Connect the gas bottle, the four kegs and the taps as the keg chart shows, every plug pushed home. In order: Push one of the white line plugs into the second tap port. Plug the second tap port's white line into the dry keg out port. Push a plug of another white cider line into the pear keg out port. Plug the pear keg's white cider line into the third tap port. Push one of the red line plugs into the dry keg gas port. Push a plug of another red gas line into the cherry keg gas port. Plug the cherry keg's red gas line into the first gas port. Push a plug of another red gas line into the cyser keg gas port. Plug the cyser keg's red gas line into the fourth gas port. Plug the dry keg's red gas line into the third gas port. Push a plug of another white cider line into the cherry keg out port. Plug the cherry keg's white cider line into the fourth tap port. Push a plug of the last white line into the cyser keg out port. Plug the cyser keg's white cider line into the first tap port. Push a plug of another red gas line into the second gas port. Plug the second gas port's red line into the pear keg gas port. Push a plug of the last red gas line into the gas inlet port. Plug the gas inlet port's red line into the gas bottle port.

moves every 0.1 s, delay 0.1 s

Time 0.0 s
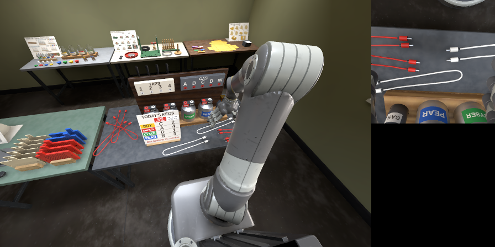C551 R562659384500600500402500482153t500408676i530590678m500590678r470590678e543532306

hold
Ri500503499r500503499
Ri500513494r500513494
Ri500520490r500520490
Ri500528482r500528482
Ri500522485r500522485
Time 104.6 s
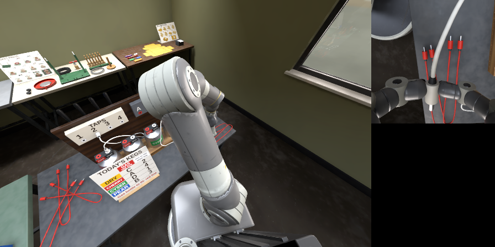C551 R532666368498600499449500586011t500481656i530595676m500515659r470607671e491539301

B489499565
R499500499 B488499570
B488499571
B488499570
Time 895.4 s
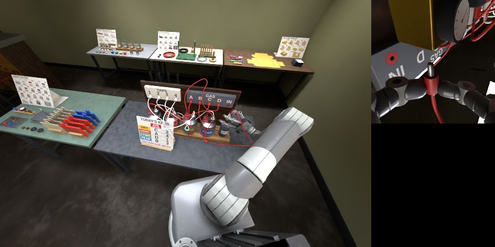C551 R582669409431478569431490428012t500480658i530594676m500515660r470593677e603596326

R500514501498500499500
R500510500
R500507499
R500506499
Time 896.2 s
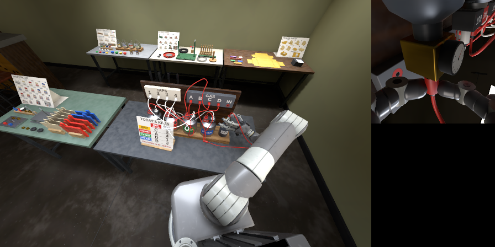C551 R582676409431480570431490429012t500480658i530594676m500515660r470594676e603601327

R500505500t500508496m500487494
Rt500510495m500485492
Rt500511494m500482490
Rt500512493m500480489
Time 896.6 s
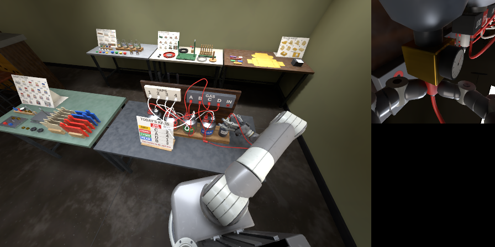C551 R582677409431480570431490429011t500481658i530594676m500515660r470594676e603602327

Rt500514492m500478487
Rt500511494m500483490
Rt500504498m500494497
Rt500499500m500501500
Rt500498500m500502500
Rt500496500m500503500
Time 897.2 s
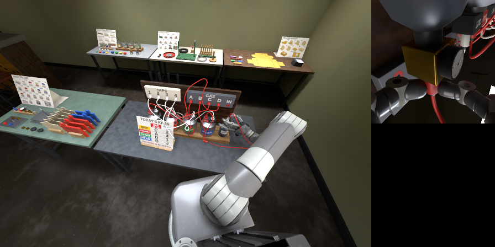C551 R582677409431480570431490429013t500480658i530594676m500516660r470594676e603602327

Rt500496500m500503500
Ri500502499m500503500r500502499
Rt500499500
R499499500499500499500i500511494m500502500r500511495
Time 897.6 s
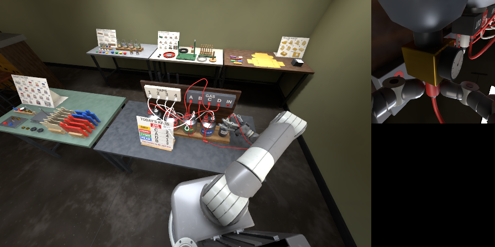C551 R582677409431480570431490429020t500476658i530595676m500519660r470594676e603602327

R499499500495500494500t500501500i500519489r500516492
R500499500490500490500i500520488r500521488
R499499500488500488500i500514491r500518488
R499499500487500487500i500510493r500513490
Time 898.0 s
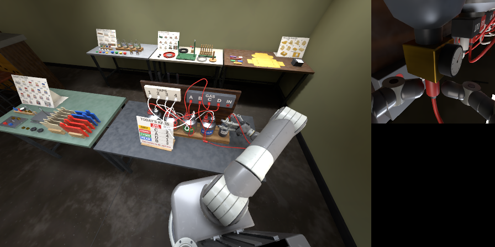C551 R582677409430491571430489429021t500477657i530611667m500521660r470610668e600595329

R500499501487500487500i500508494r500507494
R500498501487501488500i500507495
R499499500487501488500r500504496
R499499500487500487500
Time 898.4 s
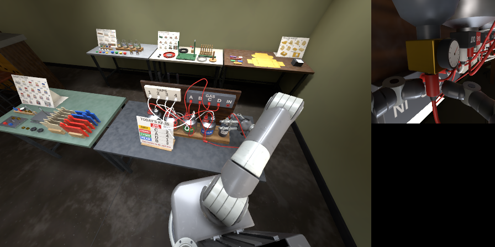C551 R582678409431517570428489432021t500477657i530623658m500521660r470622660e588580333

R500499500487500487500
R500499500487500487500i500501498r500504496
R499499500487500487500
R499499500487500487500i500503497
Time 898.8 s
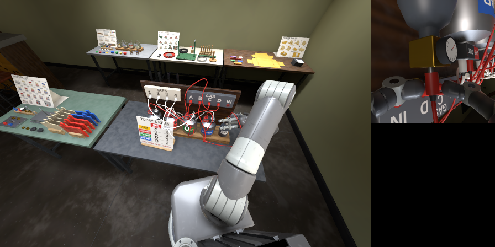C551 R582678409437543565425490434021t500477657i530623659m500521660r470621660e575569335

R499499500487500488500r500505495
R499499501488500488500r500506495
R500499501492500492500r500506494
Ri500504496
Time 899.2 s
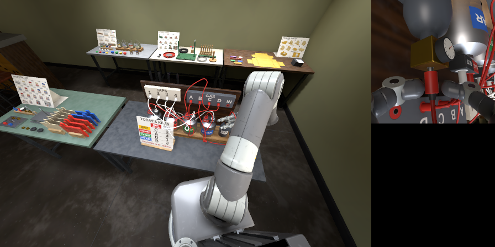C551 R582678409447565555424491436021t500477657i530622659m500521660r470623659e561561336

Rr500501499
Rt500504500i500502498m500495499r500499501
Rm500495500r500498502
Rt500504501m500495500
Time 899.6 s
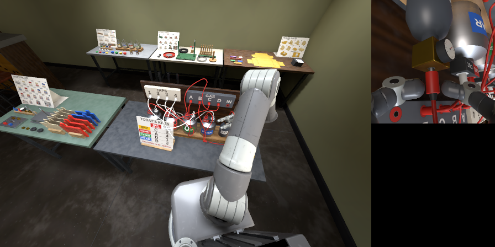C551 R582678409449568553423492436020t500477657i530622659m500520660r470627655e559560337

Rt500499500m500499500
Rt500504498i500502498m500491496r500496503
R499500500t500510494i500498501m500483490r500493506
Rt500515492i500495504m500477486r500493506
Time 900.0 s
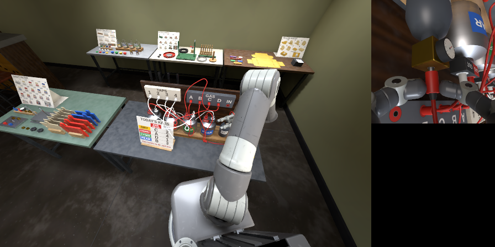C551 R582678409449568553423492436015t500479658i530621660m500517660r470624657e559560337

R500499500i500493505m500478486r500492506
R499497500t500515492i500495504r500492506
R499493499i500497502m500478487r500492506
R499488499t500516491i500499500r500492505
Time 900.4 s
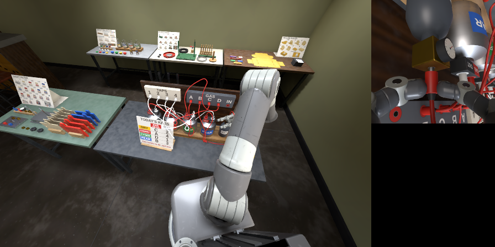C551 R582678409449568553423492436011t500480658i530609670m500514659r470614665e559560336

R499484499i500499500r500492505
R500484500i500496502r500492505
R501484500i500493504r500492505
R501487500i500492504r500492504
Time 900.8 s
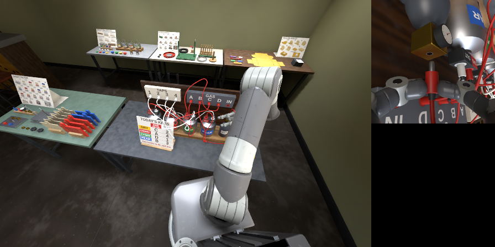C551 R582671409449568553423492436011t500481658i530607670m500514659r470605671e557556333

R500492500
Ri500495502r500495502
Ri500495502r500496502
hold
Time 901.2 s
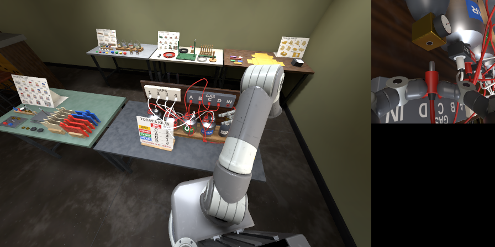C551 R582668409449568553423492436011t500481658i530599674m500514659r470597675e557555332

hold
hold
hold
R503494499502498497500
R508489497505495493500
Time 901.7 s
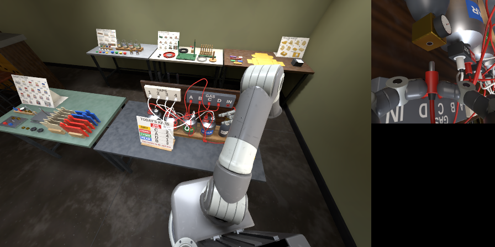C551 R582668409449568553424492436011t500481658i530596676m500514659r470594676e557554332

R517495493508492488500
R525505491511489484500
R527512491512487482500
R526515491512487481500
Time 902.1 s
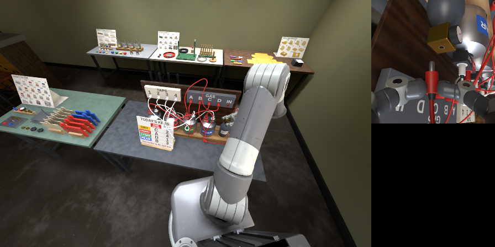C551 R591668406455570556434516426011t500481658i530596676m500514659r470594676e560553329

R522514492511487480500e513500495
R518511493510486480500
R514506495510486480500
R509503497509486480500
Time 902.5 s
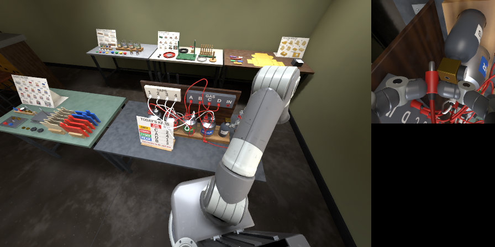C551 R600674403464573559461546420011t500481658i530596676m500514659r470594676e565553327

R503499499509486480500
R499496500508486479500
R496493501507486479500
R493491502507485480500
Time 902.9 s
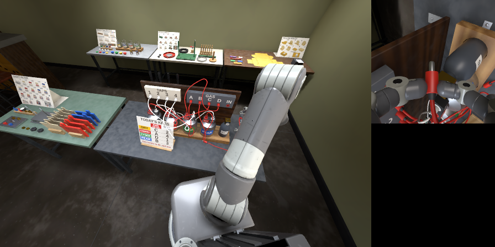C551 R602674402473574561492562422011t500481658i530596676m500514659r470594676e563550324

R490491503507485480500
R488491504506485480500
R485491504505485480500
R483492505505484479500
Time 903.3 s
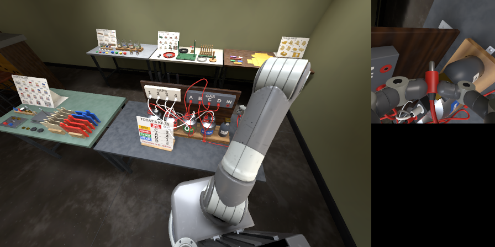C551 R598670404482575564530566431011t500481658i530596676m500515659r470594676e558544320

R481494505504484480500
R481496506503484480500
R479498508503483481500
R479500510503482482500
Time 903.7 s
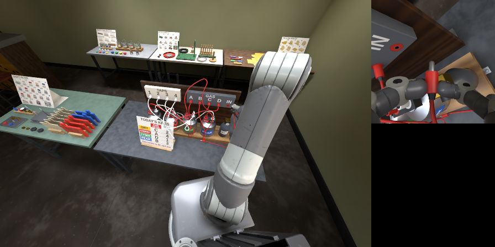C551 R590667407490575565569553450011t500481658i530596676m500515659r470594676e551539316

R482503513503482483500
R485505515502484485500
R490506517501488490500
R496505516501493494500
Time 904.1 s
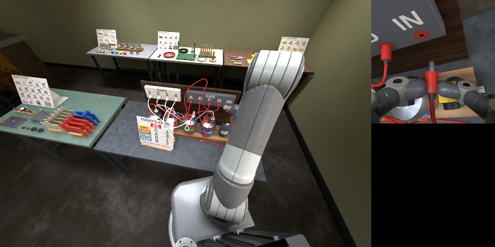C551 R582668413491575565589535472011t500481658i530596676m500515659r470594676e549541319

R499503509
hold
R499499500500500500500
hold
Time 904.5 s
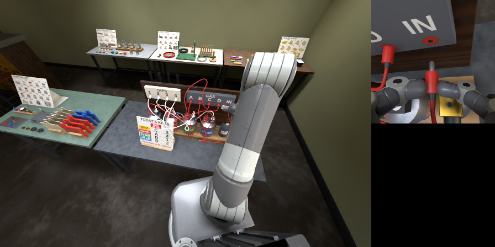C551 R582670416491575565592532476011t500481658i530596676m500515659r470594676e549542320

hold
hold
hold
hold
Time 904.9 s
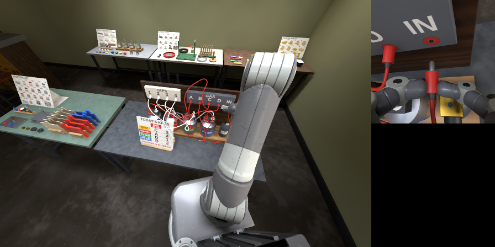C551 R581670416491575565592532476011t500481658i530596676m500515659r470594676e549542320

hold
hold
hold
hold
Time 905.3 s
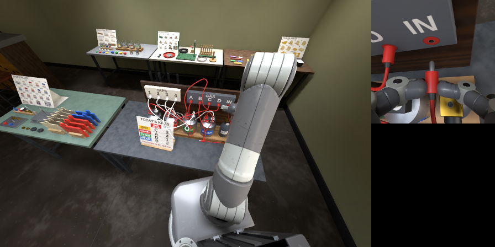C551 R581670416491575565592532476011t500481658i530596676m500515659r470594676e549542320

hold
hold
hold
hold
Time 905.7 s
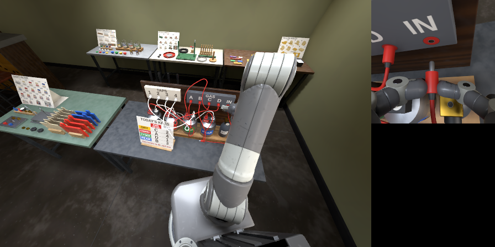C551 R581670416491575565592532476011t500481658i530596676m500515659r470594676e549542320

hold
hold
hold
hold
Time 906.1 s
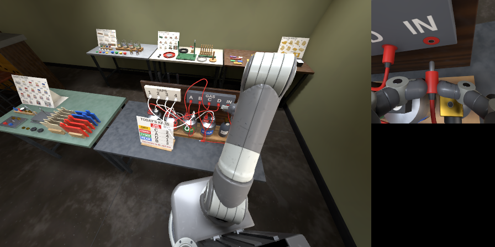C551 R581670416491575565592532476011t500481658i530596676m500515659r470594676e549542320

hold
hold
hold
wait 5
R502499506501500500500
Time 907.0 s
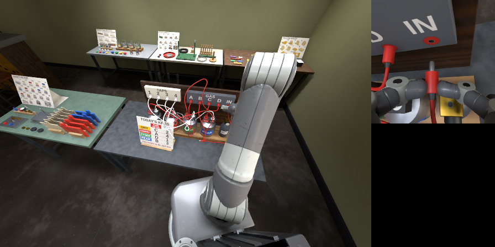C551 R581670416491575565592532476011t500481658i530596676m500515659r470594676e549542320

R503499513
R503499515
R502499514
R502499510
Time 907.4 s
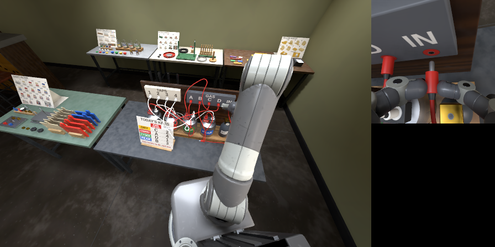C551 R583669421491575566592532476011t500481658i530596676m500515659r470594676e549544322

R501500507
R501500506
R501499506
R501499505
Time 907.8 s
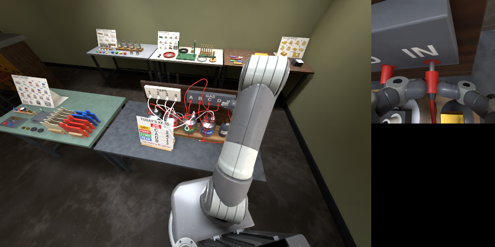C551 R583669425491575566592532476011t500481658i530596676m500515659r470594676e550545325

R501499505
R502499506
R502499506
hold
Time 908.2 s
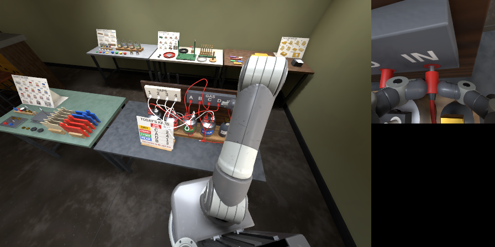C551 R584669427491575566592532476011t500481658i530596676m500515660r470594676e550546326

R501499503
hold
hold
hold
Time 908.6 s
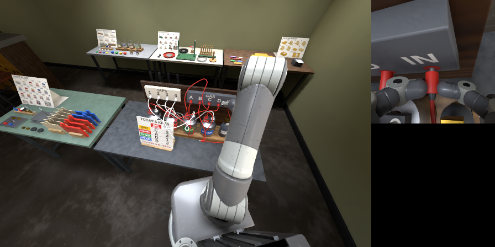C551 R584669427491575566592532477011t500481658i530596676m500515660r470594676e550546326

hold
Rt500508496m500488494
R500499500t500500499m500499500
R500501497t500498500m500501500
R499502494t500497500m500502500
R498503492t500497500m500502499
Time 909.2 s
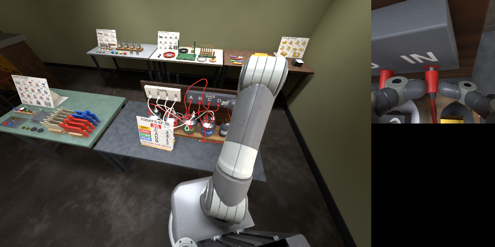C551 R584670426491575566592532476014t500479658i530596676m500516660r470594676e550546325

R497502492t500497500
Rt500499500m500502500
Ri500514493m500502500r500515492
Ri500520488r500520489
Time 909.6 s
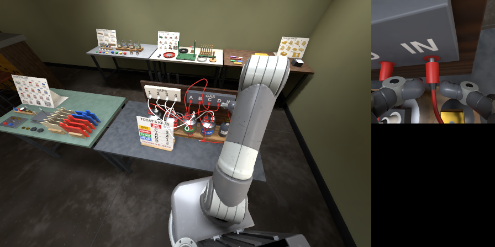C551 R583670424491575566592532476019t500477658i530598675m500519660r470597675e550545325

Rt500506500i500527482m500495500r500528481
Rm500495500r500519486
hold
Rt500504500m500495500
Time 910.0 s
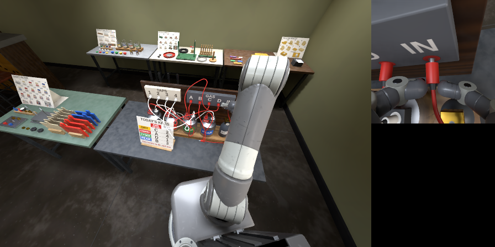C551 R583670424491575566592532476011t500481658i530624658m500516660r470623658e550545325

Rt500501499i500500499m500496498
Rt500506495i500495504m500487492r500495504
Rt500512492i500493506m500479486r500493506
R500501500t500514491i500492506m500478485r500493506
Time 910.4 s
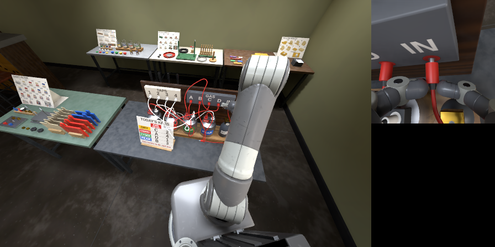C551 R583670424491575566592532476011t500481658i530622659m500515660r470622659e550545325

R500500501t500515491i500492506m500477485r500492506
R501500503i500492506m500476485r500492506
R501501505i500492505r500492506
R502501508i500492505r500492505
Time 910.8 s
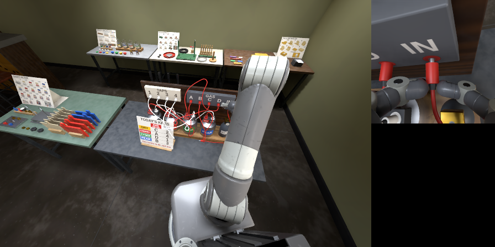C551 R583670424491575566592532477010t500482658i530612666m500515660r470613666e550546325

R502501510i500492505r500492505
R503501511i500492505r500493504
R503501511i500492505r500493504
R502501511i500491504r500494503
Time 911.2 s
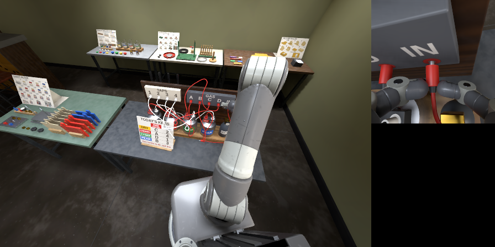C551 R583670426491575566592532477011t500481658i530603672m500515660r470604672e550546326

R502502511
R502502510i500496502m500476486r500496502
R502502507
R501501502r500496501
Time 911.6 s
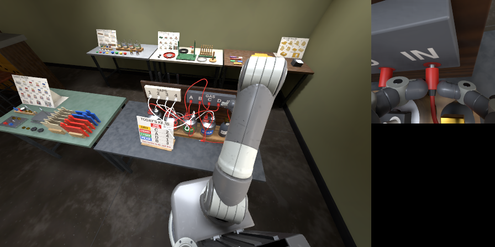C551 R583670427491575566592532477011t500481658i530595676m500515659r470598675e550547327

R501501499
hold
hold
R500502500t500512494m500482490
Rt500504498m500493497
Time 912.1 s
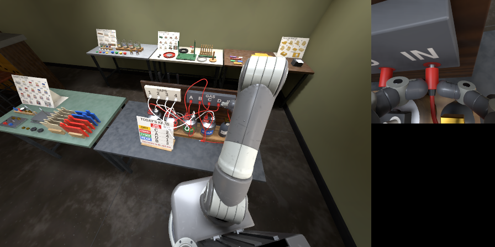C551 R583670426491574566592532477011t500481658i530595676m500515660r470595676e550546326

Rt500499500m500501500
Rt500498500m500502500
Rt500497500m500504500
Rt500496500
Rm500503500
hold
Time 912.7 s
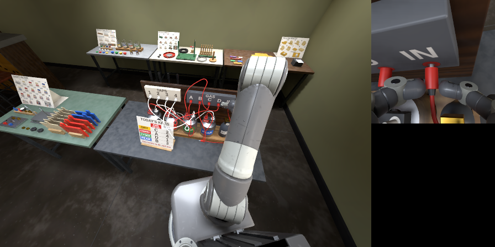C551 R583671426491575566592532476018t500477658i530595676m500518660r470595676e550546326

Rt500500499i500508496r500508496
R500499497t500501500i500517491r500519490
R500498495i500523486r500518490
R500498495i500519487r500519487
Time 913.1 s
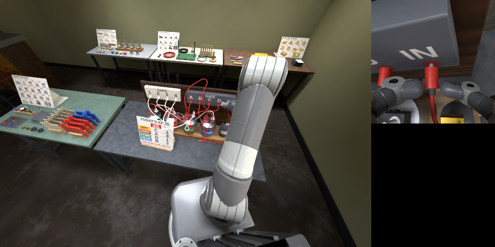C551 R583670425491575566592532476020t500477658i530606671m500519660r470607670e550546325

R500498496t500501500r500513490
R500499498i500508493r500510492
hold
Rt500504500m500496500r500503498
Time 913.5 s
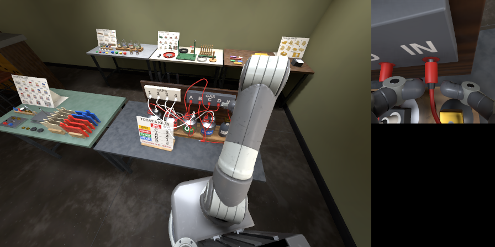C551 R583670424491575566592532476019t500477658i530622659m500520660r470622659e550545324

Rt500505500m500495500
Ri500501499
Rt500504500m500495500
Rt500499500m500495500
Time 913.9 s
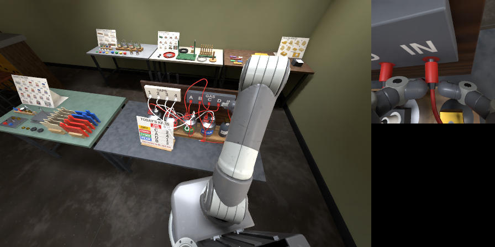C551 R583670424491575566592532476011t500481658i530624657m500515660r470625657e550545324

Rt500501498m500497498
Rt500507496i500495505m500488493r500497503
Rt500513492i500493506m500482487r500493506
Rt500515492i500493506m500479486r500491508
